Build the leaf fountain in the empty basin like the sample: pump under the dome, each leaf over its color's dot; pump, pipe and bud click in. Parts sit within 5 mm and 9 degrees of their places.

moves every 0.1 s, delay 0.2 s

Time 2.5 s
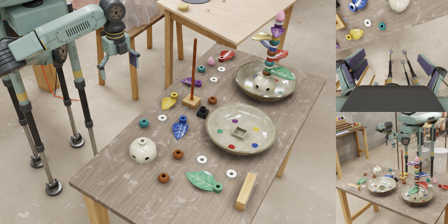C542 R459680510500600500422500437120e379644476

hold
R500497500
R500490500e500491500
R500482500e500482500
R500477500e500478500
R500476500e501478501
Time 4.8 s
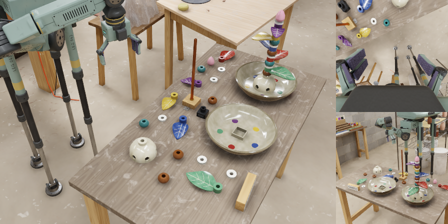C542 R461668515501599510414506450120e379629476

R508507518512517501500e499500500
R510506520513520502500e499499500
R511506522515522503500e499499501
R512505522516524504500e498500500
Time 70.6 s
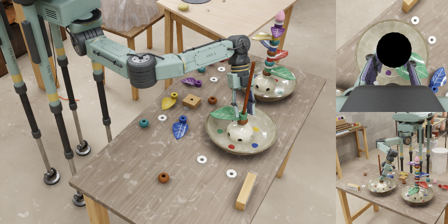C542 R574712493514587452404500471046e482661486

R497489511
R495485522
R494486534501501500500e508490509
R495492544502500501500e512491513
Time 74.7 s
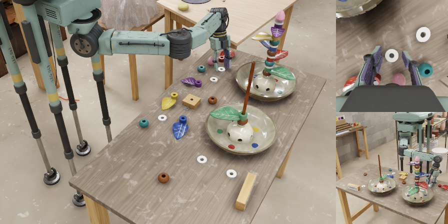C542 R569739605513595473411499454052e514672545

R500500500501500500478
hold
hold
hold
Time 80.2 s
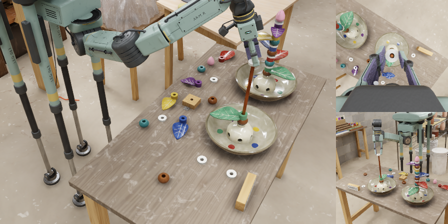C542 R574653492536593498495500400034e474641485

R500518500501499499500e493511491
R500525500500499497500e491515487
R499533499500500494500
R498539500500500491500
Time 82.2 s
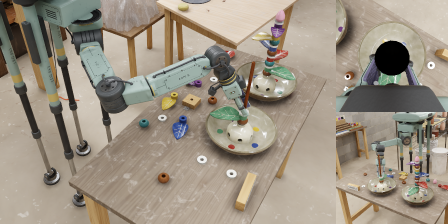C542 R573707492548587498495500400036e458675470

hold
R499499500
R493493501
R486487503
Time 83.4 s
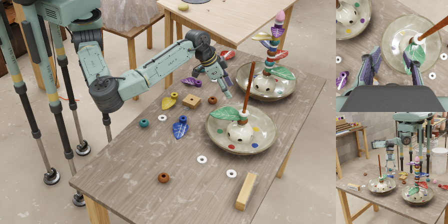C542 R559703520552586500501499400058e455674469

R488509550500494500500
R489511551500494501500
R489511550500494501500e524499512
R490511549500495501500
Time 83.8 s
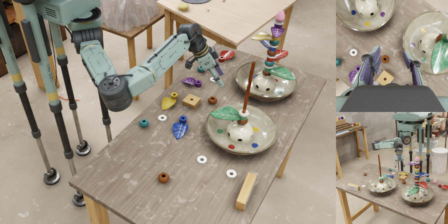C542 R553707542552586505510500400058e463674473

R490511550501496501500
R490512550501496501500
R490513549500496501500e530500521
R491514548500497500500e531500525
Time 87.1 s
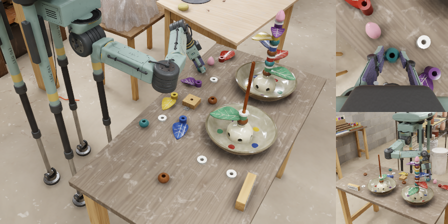C542 R543738603546588510521500402041e501684508

hold
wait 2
R500490498
R501480493500500499500
R504471484
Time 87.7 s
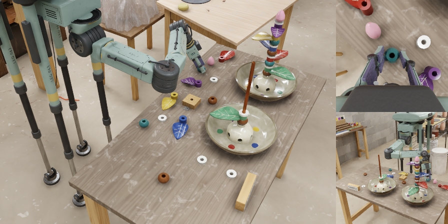C542 R543737603546588510521500402040e501683508

R507466475500500499500e488481479
R508464469500499500500e483480473
R509462465e481481474
R509463465
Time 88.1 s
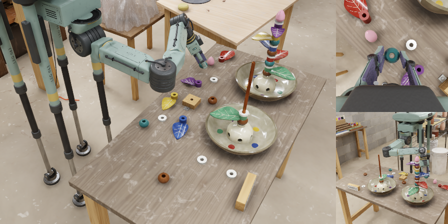C542 R545724595547588510522500402040e495676499

R509464465500500500500
R509463463
R509463463e479485480
R510464463e480483483
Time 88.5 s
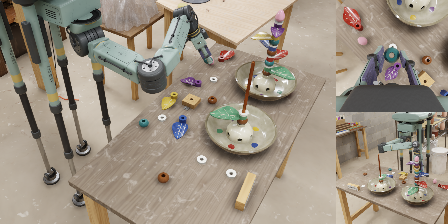C542 R549708579547588511522500403040e486670489

R510464464499499500500
R510464464
R509464465
R509464464500500499500
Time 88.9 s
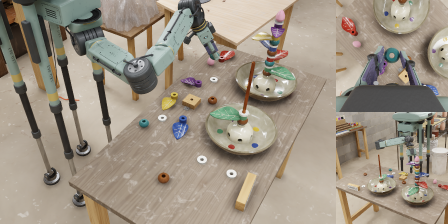C542 R553691563546588511524500403040e478664482

R510464463e486488492
R511464463500500499500e488487494
R511465464e490487496
R511467463500501499500e491487497
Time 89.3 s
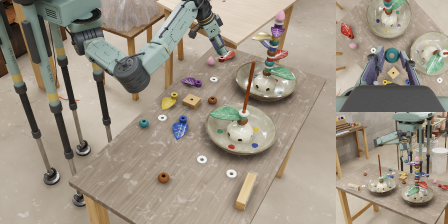C542 R557675547547588512524500403040e472659479

R511468462e493488498
R513468460500500499500e494488499
R514470460
R514474459
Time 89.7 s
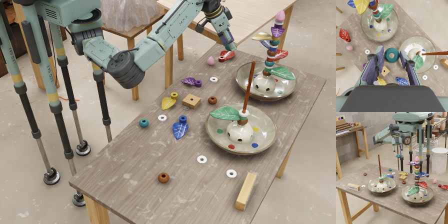C542 R562660530548587512524501403040e469653478

R515475457
R515478457
R515481456e503485507
R513485460499501500500
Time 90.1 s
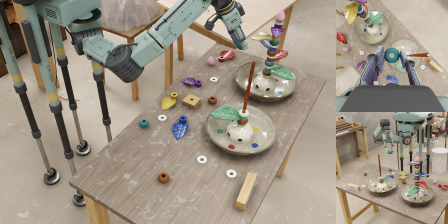C542 R568649511548587513524501403040e470648480

R509491467499502500500
R505496476
R502500484499502499500
R501501492
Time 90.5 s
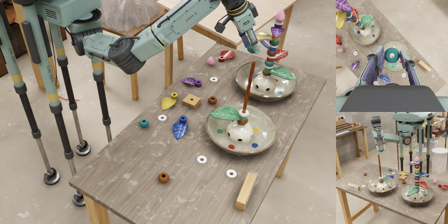C542 R573643495547587512523501403040e472644483

hold
R500500500
hold
hold
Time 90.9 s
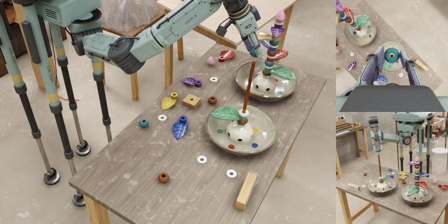C542 R573643492548587510522500402040e471644482

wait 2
R500506500
R499512500
R499513499
R500511500
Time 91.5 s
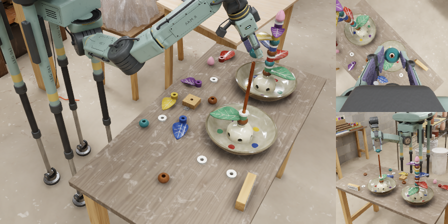C542 R573646492548587510521500402040e471646481

R500509500
R500509500
R500509500
R500509500e495503496
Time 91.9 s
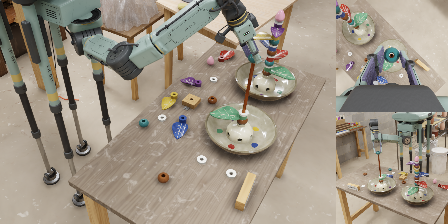C542 R573650492548587510522500402040e470649480

R500510500
R499512500
R500518500
R500524500
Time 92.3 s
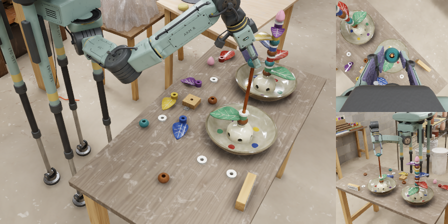C542 R573655492548587510522500402040e468652478

R500532500
R500538500
R500540500e491523492
R500541500
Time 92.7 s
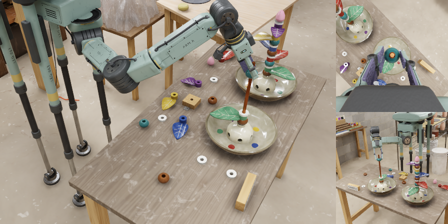C542 R573668492548587510521500402040e466661475

R500540500
R500540500
R500541500e494524497
R500539500e492521497
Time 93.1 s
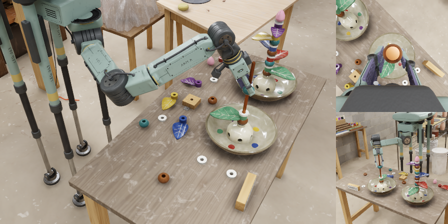C542 R573687492548587510522500402040e463672472

R500534500e493519498
R500529500e494517499
R500519500
R500511500
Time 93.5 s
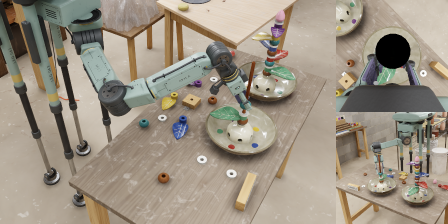C542 R573702491548587510522500402040e460681471

R500505500
hold
hold
R500501500500500500515
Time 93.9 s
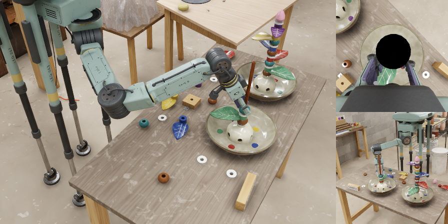C542 R573705491548587510522500402040e460683471

hold
hold
hold
hold
hold
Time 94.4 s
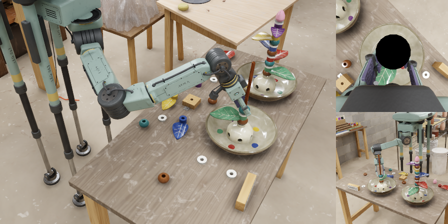C542 R573705491548587510522500402055e459683471

R496496499
R489489498
R482484502500497500500
R477484512500491500500
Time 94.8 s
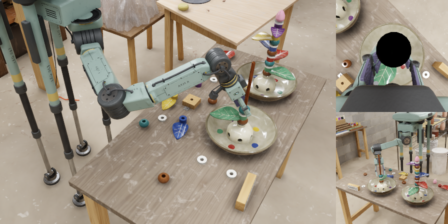C542 R572704491548587510522500402056e458682471

R477491524500486501500e489501496
R481501538501483501500e496504499
R486508547501482500492e502509502
R489512550500482500500e507511504
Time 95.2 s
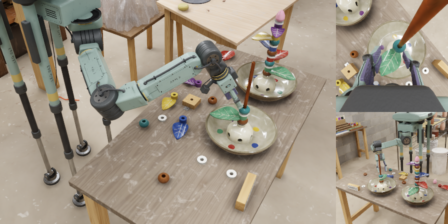C542 R562699499546587517536500407056e453683469

R491514552500481500500e511512506
R494514552500482501500e516509508
R496514552501483501500e518507509
R498514552501483500500
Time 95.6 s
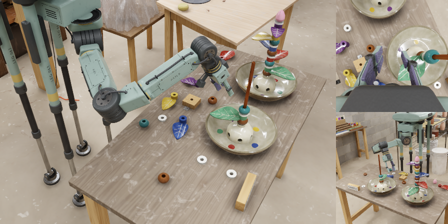C542 R557704521540587529561499420048e458687471

R500514551501483500500
R501513552501482500500
R503512551500482500500e528504518
R505511551500483500500e530500520
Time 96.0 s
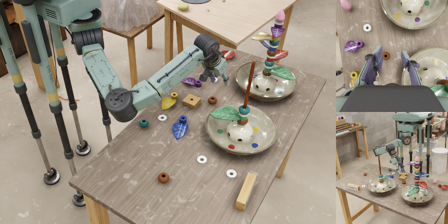C542 R557710545530587540579500439048e469691478

R506511552501482500500e531501523
R508510551501482499500
R508509551501482499500
R509509551500483500500
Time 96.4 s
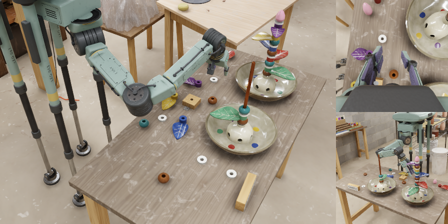C542 R559715567518587547593501463048e483691488

R510508551500483500500e532496536
R510507552500482499500e531493539
R510507551500482499500e529493542
R510507550500483499500
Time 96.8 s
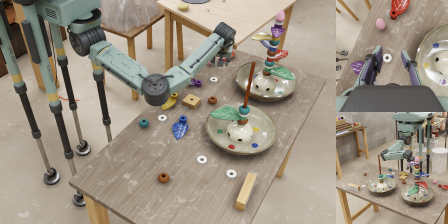C542 R564719590504587550600501490048e497690505

R511508550499483499500
R511508548499484499500
R509507542500486500500
R507506532501489500500
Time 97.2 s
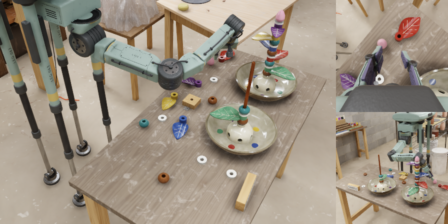C542 R568723613491587548598501518048e509687527

R506505521501492499500
R504503511501496499500
R502501505
Re500497498
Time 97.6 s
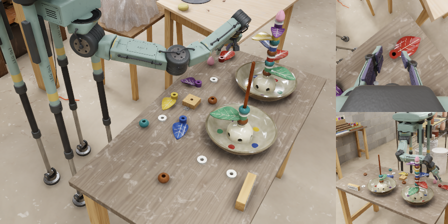C542 R571725626483587547594501533048e512686541

R500501500500500500500
hold
R500500500
hold
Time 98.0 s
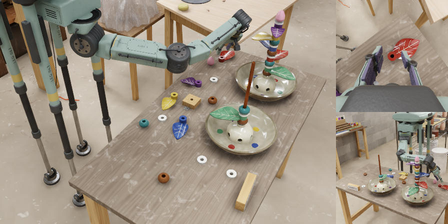C542 R571726626483586547594501534048e512685541

hold
R501507500
R501515500
R501520500
R500521500
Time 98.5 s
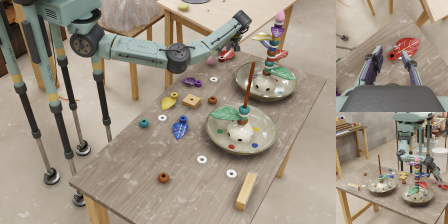C542 R572729626483587547594500534048e512687541

R500517501
R500513500
R500506500500500499500
hold
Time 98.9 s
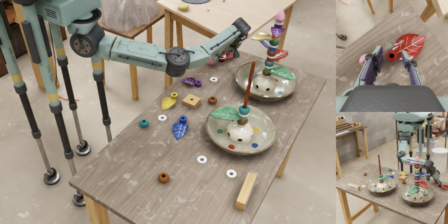C542 R572737626483586547594501534048e511691542

hold
R500500500500500500474
hold
hold
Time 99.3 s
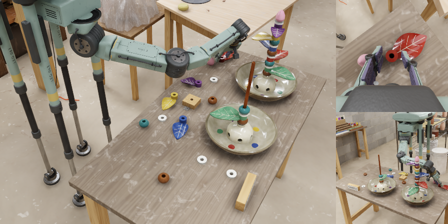C542 R572737626483587547594500534047e511691542

hold
hold
hold
hold
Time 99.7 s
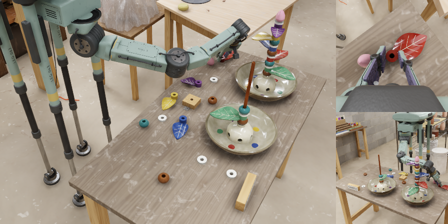C542 R572737626483587547594500534031e511691542

hold
hold
hold
R500490499498501500500
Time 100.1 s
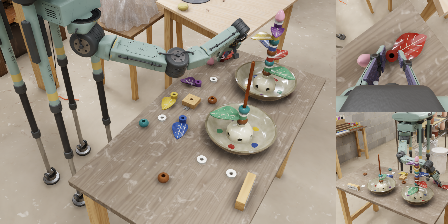C542 R572737626483587547594500534031e511691542

R500478498497502499500
R500465495496504498500e503476492
R500457491495507499500
R500451485496510500500
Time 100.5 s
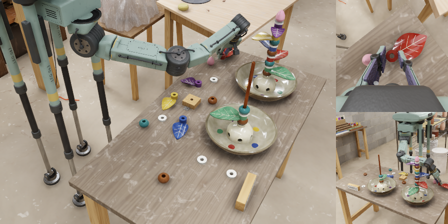C542 R572728625486589544595500531031e512686540

R499450481498511500500
R498452477501512500500e496481475
R498453475502513500500e493480471
R498456473503513501500e491482471
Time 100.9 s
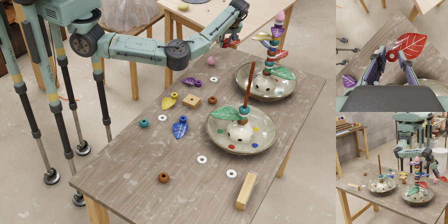C542 R571706617494590543599500514031e511675531

R498455470504514501500
R497456468504515500500
R497459467504515500500
R497460465504515500500e485485471
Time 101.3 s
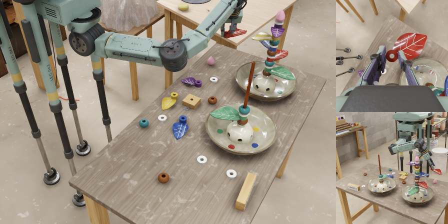C542 R570687604504588548600500492031e507668518

R497462463503515500500e482484470
R496464461502515500500e482485473
R496466460502515500500e482486475
R496469458501515500500e480486475
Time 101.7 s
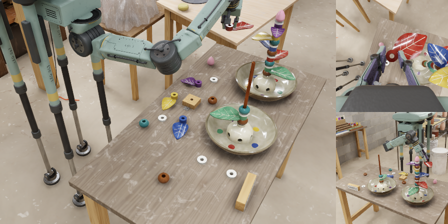C542 R568670588516586549595500468031e499662505

R496471456500515500500e480486477
R497474454500515500500e480486479
R498476453500516500500e479487480
R498478451499516500500e479486482
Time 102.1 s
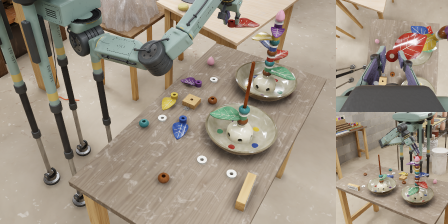C542 R567657568528585545585500447031e490656495

R499481451499516501500e479486484
R502484448499517501500e479487485
R503487447499516501500e482487488
R505489449499516501500
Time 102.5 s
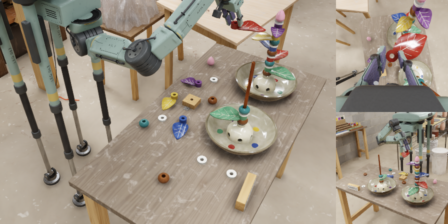C542 R566648546537586536568501427031e481650487

R507490447499517501500
R507492448499517500500
R508494447499517500500
R509495446499518500500e489489496
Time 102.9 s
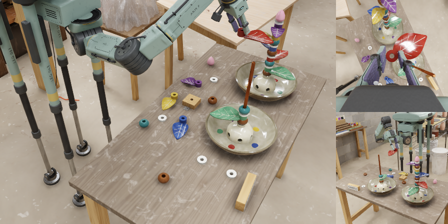C542 R569644523544586525548501412031e475646484

R509496449499517500500
R507497456499515500500
R506499462499513500500
R503500472499509499500
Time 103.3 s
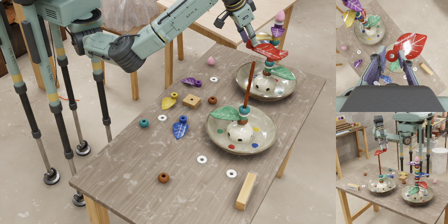C542 R572642500548587513525501403031e471643483

R501500483500505499500
R500500493500503500500
R500500498
hold
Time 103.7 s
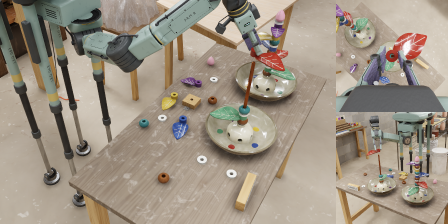C542 R573642491549587508515501401031e470642482

hold
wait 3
R500506500
R500512501500500499500
R500513500
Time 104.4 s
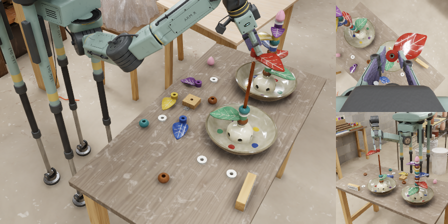C542 R573643492549587508515500401031e470643482

R500510500e496504496
R500509500
R500508500
R500509500
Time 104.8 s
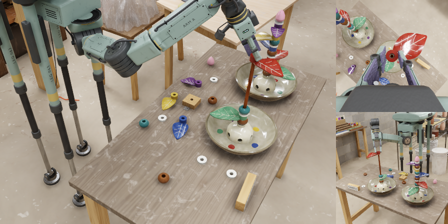C542 R573648492550586508515500401031e468646480

R500509500
R500510500
R499511500
R499512500500504500500
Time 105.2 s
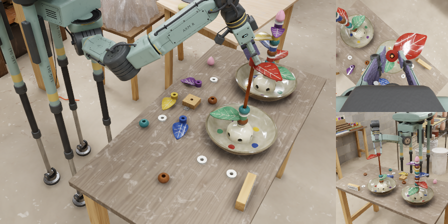C542 R573652492550586508515500401031e468649478

R500512500500509500500
R500514500500512500500
R500517501500515500500e494502496
R500519501500516500500e496501497
